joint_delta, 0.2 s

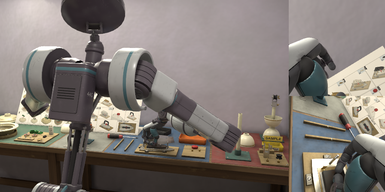R joints 62 41 -60 107 61 -58 -8, 631 -50 36, 0 0 -100, 47 88 0, 0, tips 25 45 133, 28 69 136, 9 54 86. L joints 68 44 -32 106 26 -76 40, 845 301 343, 36 5 -93, -93 -10 -36, 39, tips 22 -17 145, 22 -99 147, 9 -54 92. Torso joints 505. Base. Camera -988 -625 677, 92 35 -20, 36 -93 0

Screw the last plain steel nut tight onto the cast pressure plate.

R500500499499499499500500t502514492i502487492 L501500500500500500500501t500500501i500501500m500500500 B500500500
